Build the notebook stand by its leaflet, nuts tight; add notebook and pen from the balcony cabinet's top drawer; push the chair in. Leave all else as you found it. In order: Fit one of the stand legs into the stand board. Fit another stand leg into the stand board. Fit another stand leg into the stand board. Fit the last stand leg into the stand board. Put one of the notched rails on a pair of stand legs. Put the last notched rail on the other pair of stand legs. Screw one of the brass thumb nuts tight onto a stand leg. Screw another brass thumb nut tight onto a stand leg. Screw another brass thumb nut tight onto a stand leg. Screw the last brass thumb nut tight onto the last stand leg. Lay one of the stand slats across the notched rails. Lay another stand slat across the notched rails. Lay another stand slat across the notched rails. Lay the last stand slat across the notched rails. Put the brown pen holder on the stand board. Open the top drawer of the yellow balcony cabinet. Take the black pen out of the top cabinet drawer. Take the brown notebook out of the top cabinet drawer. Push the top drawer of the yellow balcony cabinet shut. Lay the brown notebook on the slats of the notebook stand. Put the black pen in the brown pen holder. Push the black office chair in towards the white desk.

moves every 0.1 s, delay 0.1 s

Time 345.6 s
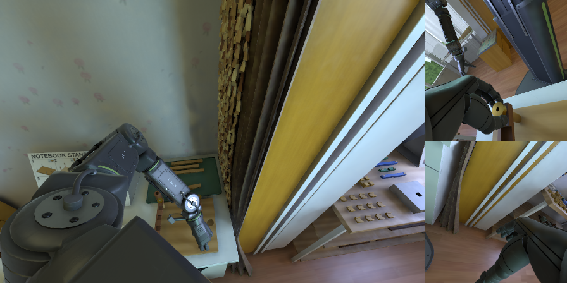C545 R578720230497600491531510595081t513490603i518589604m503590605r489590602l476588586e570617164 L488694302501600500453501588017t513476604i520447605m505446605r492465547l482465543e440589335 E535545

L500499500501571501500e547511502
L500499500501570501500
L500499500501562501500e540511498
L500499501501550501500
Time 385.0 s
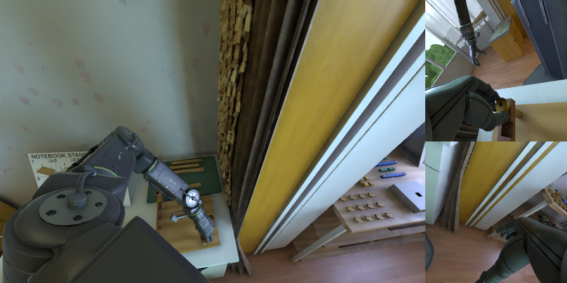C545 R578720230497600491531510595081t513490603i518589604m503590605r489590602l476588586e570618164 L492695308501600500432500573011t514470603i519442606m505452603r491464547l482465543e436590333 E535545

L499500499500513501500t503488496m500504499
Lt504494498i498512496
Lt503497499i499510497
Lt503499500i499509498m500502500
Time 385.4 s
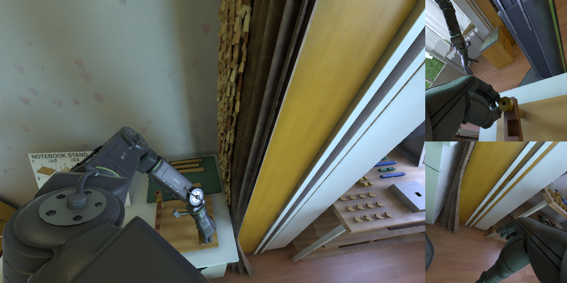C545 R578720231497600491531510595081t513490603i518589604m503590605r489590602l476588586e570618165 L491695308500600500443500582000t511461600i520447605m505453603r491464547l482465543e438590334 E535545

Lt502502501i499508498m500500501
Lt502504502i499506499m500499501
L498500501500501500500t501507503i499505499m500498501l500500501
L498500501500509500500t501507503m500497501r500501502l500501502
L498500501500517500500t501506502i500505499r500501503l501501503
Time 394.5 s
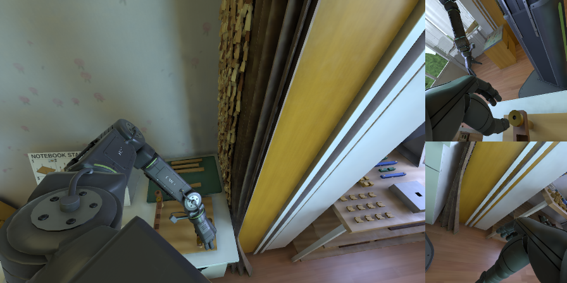C545 R578720231497600491531510595081t513490603i518589604m503590605r489590602l476588586e571617164 L492688302499600500435500576031t512482605i520439605m505439605r492466556l482467550e437585335 E535545

L495500499500474499500
L495499500500474500500e516487510
L495499501500474500500
L494499502501474500500e506494504
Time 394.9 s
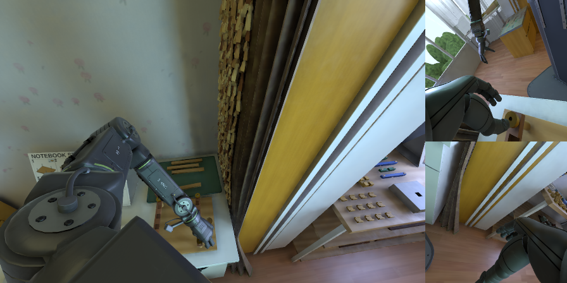C545 R578720231497600491531510595081t513490603i518589604m503590605r489590602l476588586e571617164 L490688302500600499417500555032t512483605i520439605m505439605r492466556l482467550e436583336 E535545

L494500502501474500500e494500498
L493500501501474500500e484504493
L493500501500474501500e477507489
L494500500500474500500e473510485
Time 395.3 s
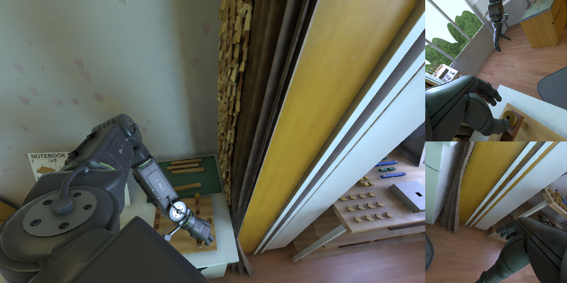C545 R578720230497600491531510595081t513490603i518589604m503590605r489590602l476588586e570617164 L489688303500600500404500529032t512483605i520439605m505439605r492466556l482467550e435582336 E535545

L495500501500474500500e472512483
L495500501501476500500e473512482
L496499501501482500500
hold
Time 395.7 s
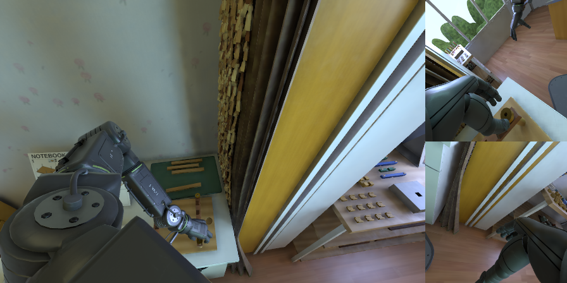C545 R578720231497600491531510595081t513490603i518589604m503590605r489590602l476588586e571617164 L487688304500600500400500502032t512483605i520439605m505439605r492466556l482467550e428585332 E535545

hold
L500500499
hold
hold
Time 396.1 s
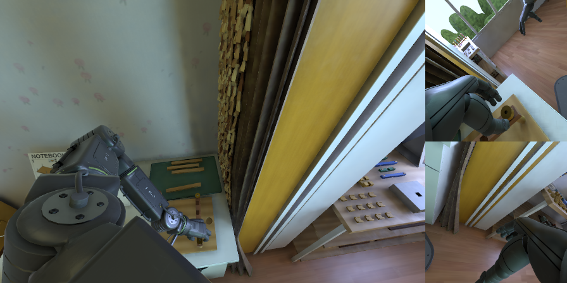C545 R578720231497600491531510595081t513490603i518589604m503590605r489590602l476588586e571617164 L487688304500600500400500493032t512483605i520439605m505439605r492466556l482467550e425586330 E535545

L500503499t500502500i500498500m500498500
L501507499e500507497
L501511499i500498500e500510495
L501512499e499511494
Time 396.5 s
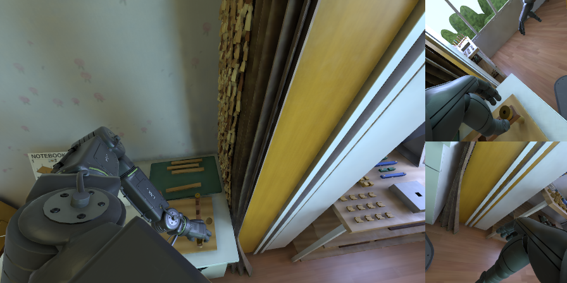C545 R578720231497600491531510595081t513490603i518589604m503590605r489590602l476588586e571617164 L487689304500600500400500493035t512484605i520437605m505437606r492466556l482467550e425587329 E535545

L500512499
L499512499
hold
L500505499
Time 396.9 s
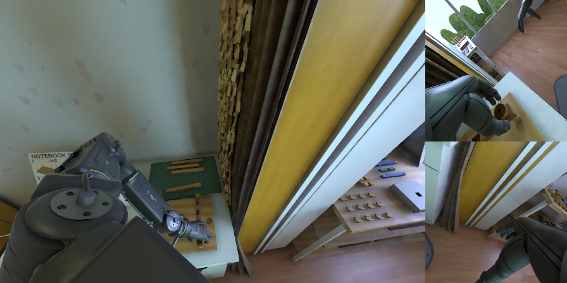C545 R578720231497600491531510595081t513490603i518589604m503590605r489590602l476588586e570617164 L487693304500600500400500493036t512485605i520437605m505437606r492466556l482467550e425590328 E535545

hold
hold
hold
L499499500t500496500i500503500m500503500
L498499500500501500500t500490500i500509500m500509500
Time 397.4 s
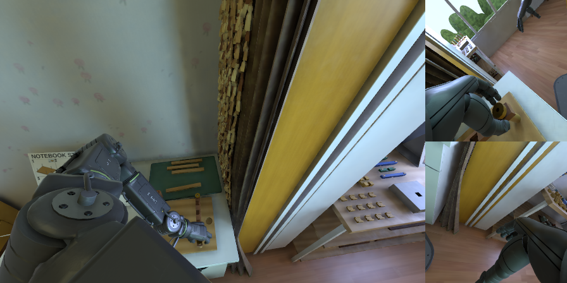C545 R578720231497600491531510595081t513490603i518589604m503590605r489590602l476588586e570617164 L487694303500600500400500493035t512485605i520437605m505437606r492466556l482467550e425591327 E535545

Lt500495500i500505500m500505500
L499499500500502500500t501491498i500504499m500504498r500500499
L500499500500503500500t500498500i500503500m500503500r499500500
L500499500500504500500t500497500i500505500m500505500r499500500
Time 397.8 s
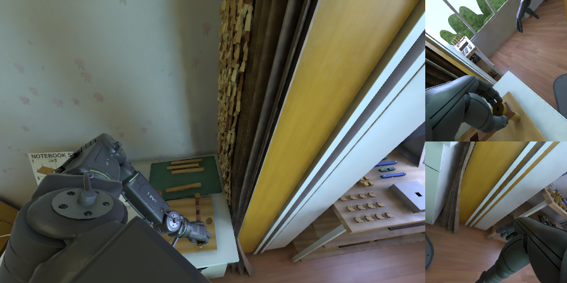C545 R578720231497600491531510595081t513490603i518589604m503590605r489590602l476588586e570617164 L487694304500600500400500494021t513476604i520443605m505443605r492466555l482467550e425591327 E535545

L500500500500507500500t500502500i500499500m500501500
L499500499500511500500t501491497i499503498m500503498r500500499
L499500499500519500500t502481493i499508497m500506496r501500497l500500498
L499500499500526500500t502478492i499511497m499508496l501500498
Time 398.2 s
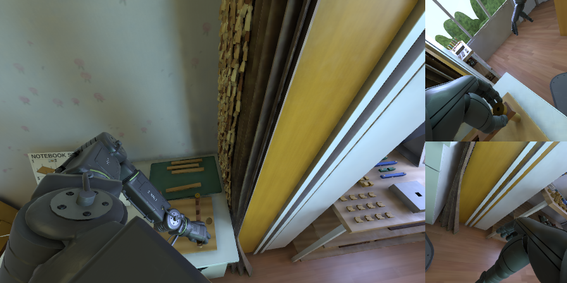C545 R578720231497600491531510595081t513490603i518589604m503590605r489590602l476588586e570617164 L487694304500600500400500502019t513476604i520444605m505445605r491466555l482467550e425590328 E535545

L500499499500528500500m499509497
L500499499500524500500m500509497r500500498l501499498
L500499499500516500500t499484495i499508498m501508498r500500498
Lt497485495m501507498r500500498l500500498
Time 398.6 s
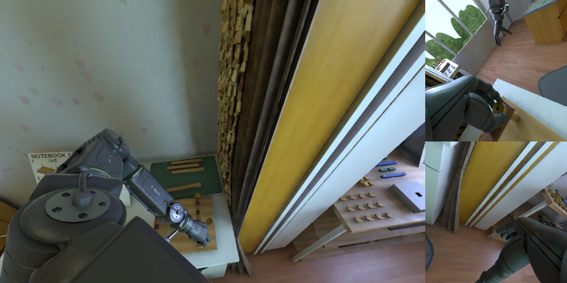C545 R578720230497600491531510595081t513490603i518589604m503590605r489590602l476588586e571617164 L487694304500600500404500529016t516474604i520445605m504445604r492466552l483466547e427589329 E535545

Lt497483494m500507497r500500498l500500498
Lt497480492i498509497m500508496r500500498
Lt497478491i498510497m500510496r500500498l500500498
Lt497477491i498511497m500510496r500499498
L500499500500502500500t497475489i499512496m500512495l500499499
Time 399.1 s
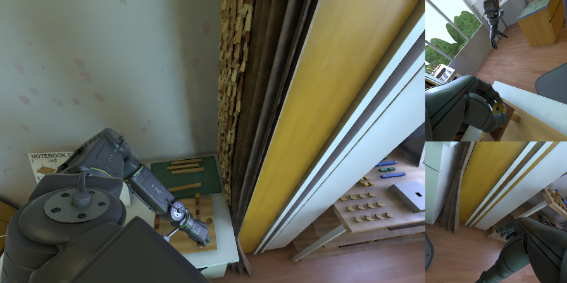C545 R578720231497600491531510595081t513490603i518589604m503590605r489590602l476588586e571617164 L487694304500600500406500534016t516474604i520446605m505446604r492466549l482466544e428589330 E535545

L500499500500509500500t498473487i498513495m500513494l500499499
L500499500500517500500t497474488r499499499
L500499499500521500500i498512496m500512495
L500499499500519500500
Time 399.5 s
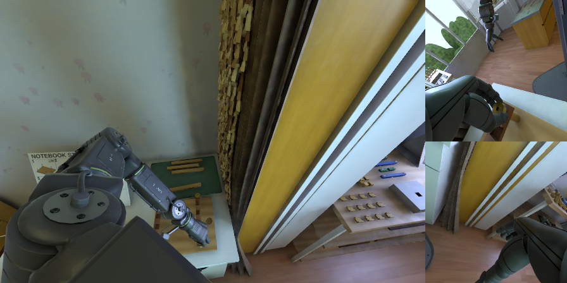C545 R578720231497600491531510595081t513490603i518589604m503590605r489590602l476588586e571617164 L487694304500600500410500543015t516473604i519446605m505446604r492465548l482465543e429588331 E535545

L500499499500513500500t496475489r500499499
hold
Lt495476490
hold
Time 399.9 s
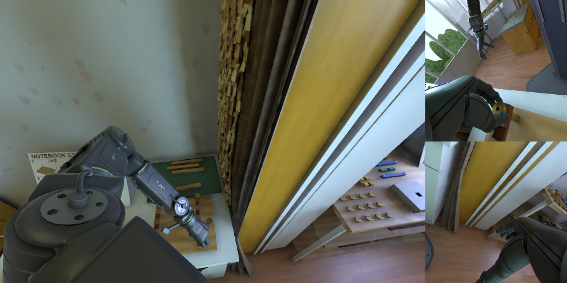C545 R578720230497600491531510595081t513490603i518589604m503590605r489590602l476588586e570617164 L486694304500600500416500555015t516473604i519446605m505446604r492464547l482465543e431588331 E535545

hold
L500499499500499500500t497488496i500506498m500506498
L500500499500497500500t501500500i500499500m500501500
L500500499500495500500t500501500m500499500
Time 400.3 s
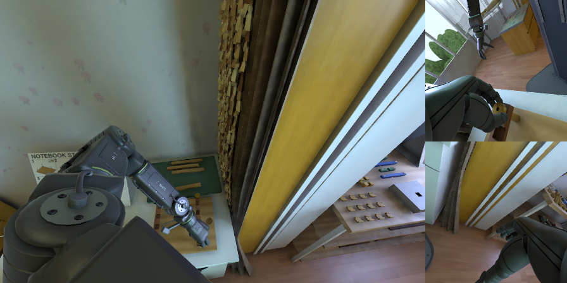C545 R578720230497600491531510595081t513490603i518589604m503590605r489590602l476588586e570617164 L487694304500600500416500555016t515474604i520446605m505445605r492464547l482465543e431588332 E535545

L500500499500492500500t500501500i499498500m500498500
L500499500500485500500t499501500i500498500m500498500
L500499500500480500500t500502500i500497500m500497500
L499500500500482500500t498507500i500494500m500495500r500501503l500500502
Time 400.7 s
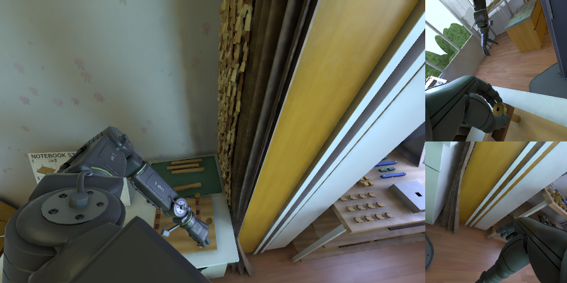C545 R578720231497600491531510595081t513490603i518589604m503590605r489590602l476588586e570617164 L487694304500600500411500546021t516477604i519443605m505443605r492464547l482465543e430588331 E535545

L499500499i500496500m500496500l500501503
Lt497505500r500502506l500502505
Lr500500504
Lt499500500r500500502l500500503
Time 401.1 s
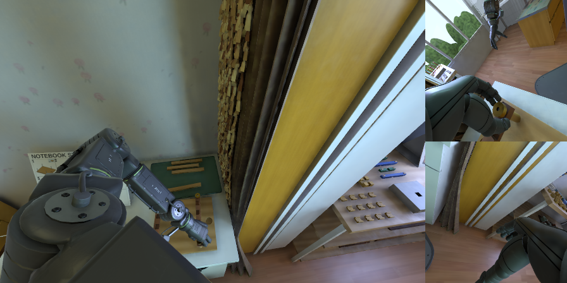C545 R578720231497600491531510595081t513490603i518589604m503590605r489590602l476588586e571617164 L487694304500600500406500534032t514483604i519439605m505439605r492466551l482467547e428589330 E535545

Lr500500502l501500501
Lt500497500i500502500m500502500r500501503l501500502
Lt500492500i500507500m500508500
L501500499t500497500i500502500m500501500
L501500499500501500500t501488497i500505499m500505498r500500499l500500499
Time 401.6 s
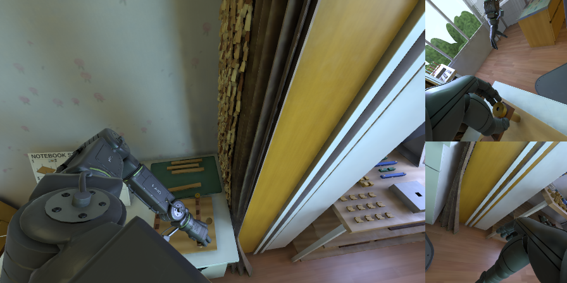C545 R578720231497600491531510595081t513490603i518589604m503590605r489590602l476588586e570617164 L487694304500600500406500534027t513480604i519441605m505441605r492466555l482467550e427589330 E535545

L501500499500502500500t500498500i500503500m500499500r500499500l500500501
L500499499500503500500t499502501l500500501
L500499499501504500500t500497499i500501500m500501500l500500501
L500499499501507500500t501483494i499505498m500507497r500500498l500500498
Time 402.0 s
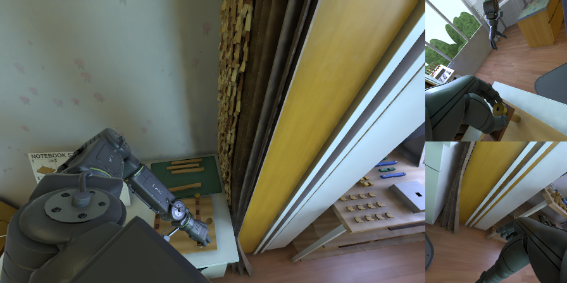C545 R578720231497600491531510595081t513490603i518589604m503590605r489590602l476588586e571617164 L487694304500600500406500535021t513477604i520444605m505443605r492466555l482467550e428589330 E535545

L500500500500511500500t502478492i499508497m499510496
L500499500500518500500t501488497i499505499m500504499l501500498
L501499500500523500500t500487496i499506498m500506498r500500498l501500498
L501499499500524500500t500484495i499508498m500507498r500500498e512499506
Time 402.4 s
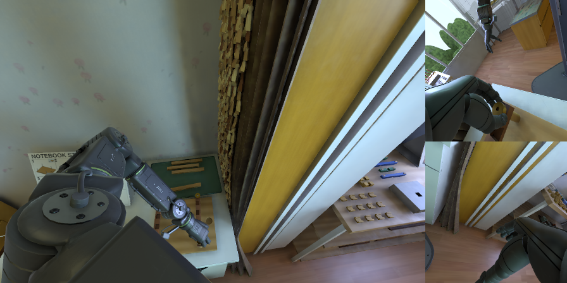C545 R578720231497600491531510595081t513490603i518589604m503590605r489590602l476588586e571617164 L487694304500600500410500545017t514475603i519445605m505445604r492466553l482467549e430588331 E535545

L501499499500521501500t499480493i499510497m500508497r500500498l500500498
L500499499500515501500t499477491i499511497m500509497r500500498l500500498
Lt498475489i499512496m500509496r500500498
L500499499500504500500t497474488i499513495m500510495r500500498l500500498
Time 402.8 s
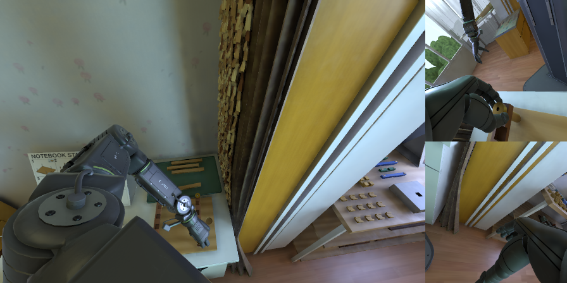C545 R578720230497600491531510595081t513490603i518589604m503590605r489590602l476588586e571617164 L487694304500600500423500564016t517474604i519446605m505446604r492466551l482467546e433588333 E535545

Lr500500498
Lr500499498l500499498
hold
L500499499500503500500
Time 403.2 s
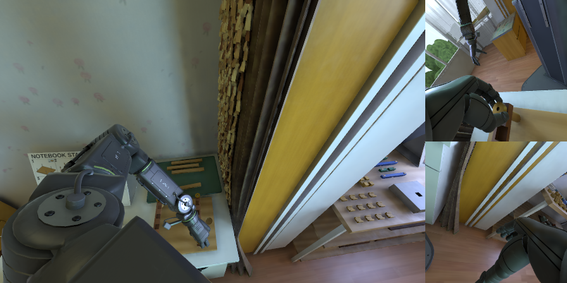C545 R578720230497600491531510595081t513490603i518589604m503590605r489590602l476588586e571617164 L487694304500600500425500566015t517474604i520446604m505446604r492466548l482467544e433588333 E535545

L500499499500515500500t495475488m499510496r499499499l500499499
L500499499500527500500
L501499499500532500500
L501499499500530500500t494475489r500499499
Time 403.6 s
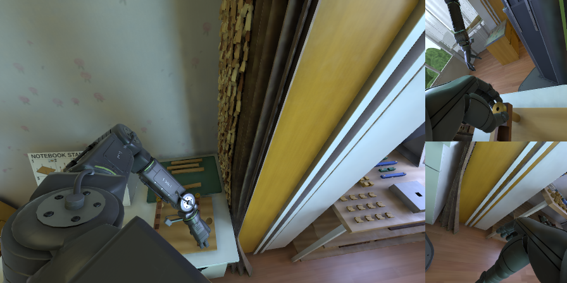C545 R578720230497600491531510595081t513490603i518589604m503590605r489590602l476588586e571617164 L487694304500600500436500577015t517474603i520446604m504447604r491465547l482465543e435588333 E535545

L501499499500521500500
Lt493475489
hold
Lt492475488
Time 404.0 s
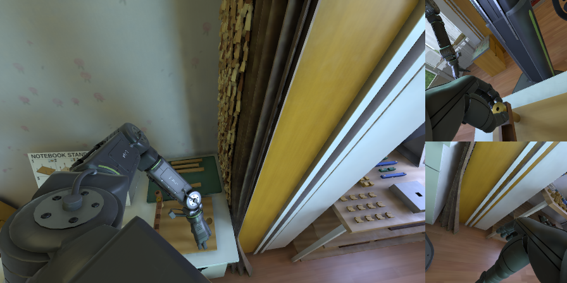C545 R578720230497600491531510595081t513490603i518589604m503590605r489590602l476588586e570617164 L487694304500600500454500589015t517474603i520446604m504447604r492464547l482465543e440588335 E535545

hold
hold
L501499499500515500500t491475488i499512496e506504500
L501499499500528500500
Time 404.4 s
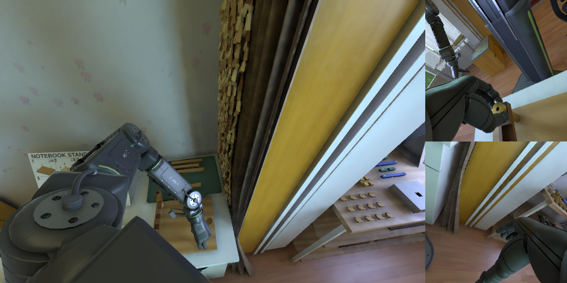C545 R578720230497600491531510595081t513490603i518589604m503590605r489590602l476588586e571617164 L487694304500600500455500589015t517474603i520446604m504447604r492464547l482465543e440588335 E535545

L501499499500534500500
L501499499500531500500t490475488
L501499499501521500500
Lt488476489i498509497m501511495
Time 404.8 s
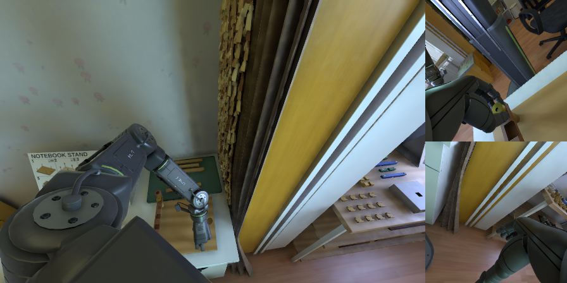C545 R578720230497600491531510595081t513490603i518589604m503590605r489590602l476588586e571617164 L487694304500600500485501599014t517473603i521447604m503446604r492464547l482465543e445589336 E535545

hold
hold
hold
hold
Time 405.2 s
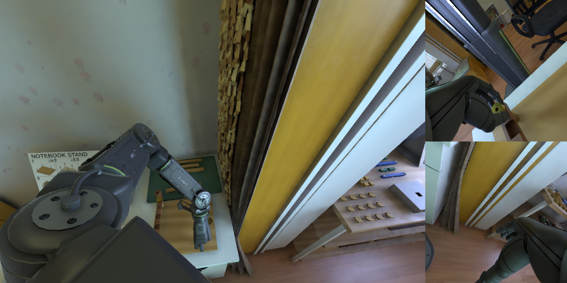C545 R578720230497600491531510595081t513490603i518589604m503590605r489590602l476588586e571617164 L487694304500600500491500600014t517473603i520447604m503445604r492464547l482465543e447589336 E535545

L501499498500511500500t488478489m502512494e505504499
L501499498500521500500e509507498
L501499498500525500500
L501499499500523500500
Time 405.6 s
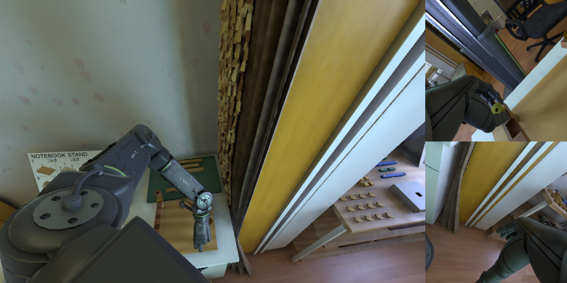C545 R578720230497600491531510595081t513490603i518589604m503590605r489590602l476588586e571617164 L487694304500600500503500600014t516473603i520448604m505445604r492464547l482465543e448590336 E535545

L502499499500516500500t492475488m499515494
Lt495478490i499504499
Lt508484493i499504499m499509497
Lt508491497i500501500m499505499
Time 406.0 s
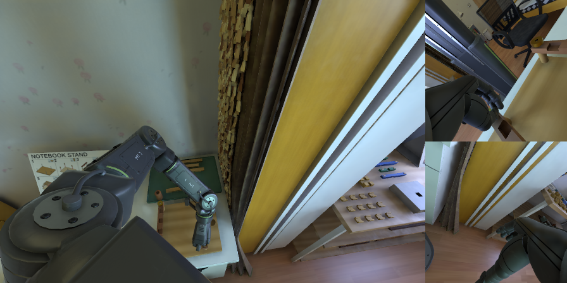C545 R578720230497600491531510595081t513490603i518589604m503590605r489590602l476588586e570617164 L486694304500600500519500598000t506460598i518457601m505452602r492464547l482465543e451591336 E535545

Lt505514506i502490504m500496503r500502509l501502507
Lt503515506m500497503
L501499499
L501495499m500497502r500500502l500500502
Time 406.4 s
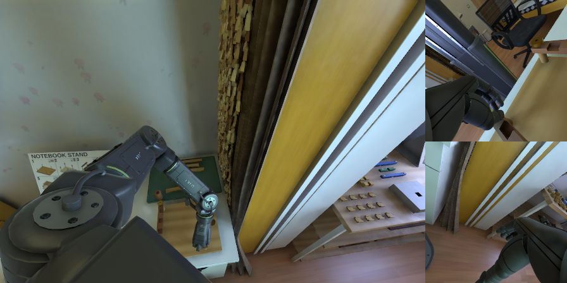C545 R578720231497600491531510595081t513490603i518589604m503590605r489590602l476588586e570617164 L487694304500600500520500598007t512470603i520450604m505450604r492466554l482467549e452591336 E535545

L500494499l500500501
hold
hold
hold
